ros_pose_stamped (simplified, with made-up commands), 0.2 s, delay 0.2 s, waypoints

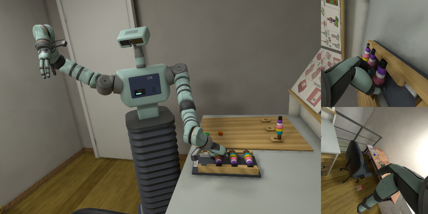R 340 -423 513, 0 0 -100, 100 0 0, 81, tips 13 -10 103, 18 89 104, 3 90 105. L 529 241 47, -47 22 -85, -43 -91 0, 23, tips 13 -15 104, 12 -64 106, 5 -37 62. Base. Camera 1279 -111 565, -95 15 -29, 19 97 -13
right_pose: {position: {x: 0.3396, y: -0.4227, z: 0.5129}, orientation: {x: -0.707, y: -0.707, z: -0.002, w: 0.000}}
right_gripper: {position: 0.0806}
right_thumb: {thumb_x: 0.0126, thumb_y: -0.0104, thumb_z: 0.1033}
right_index: {index_x: 0.0178, index_y: 0.0890, index_z: 0.1043}
right_middle: {middle_x: 0.0034, middle_y: 0.0896, middle_z: 0.1053}
left_pose: {position: {x: 0.5295, y: 0.2412, z: 0.0472}, orientation: {x: -0.939, y: 0.210, z: 0.266, w: 0.059}}
left_gripper: {position: 0.0230}
left_thumb: {thumb_x: 0.0126, thumb_y: -0.0147, thumb_z: 0.1045}
left_index: {index_x: 0.0125, index_y: -0.0637, index_z: 0.1056}
left_middle: {middle_x: 0.0054, middle_y: -0.0368, middle_z: 0.0620}
base: {forward: 0.0000, left: 0.0000, turn_left: 0.000}

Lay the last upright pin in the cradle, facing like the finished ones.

right_pose: {position: {x: 0.3398, y: -0.4231, z: 0.5127}, orientation: {x: -0.707, y: -0.707, z: 0.000, w: 0.001}}
left_pose: {position: {x: 0.5295, y: 0.2412, z: 0.0972}, orientation: {x: -0.949, y: 0.226, z: 0.216, w: 0.040}}
left_gripper: {position: 0.0229}
left_thumb: {thumb_x: 0.0126, thumb_y: -0.0148, thumb_z: 0.1045}
left_middle: {middle_x: 0.0055, middle_y: -0.0366, middle_z: 0.0616}
base: {forward: 0.0005, left: -0.0003, turn_left: 0.000}
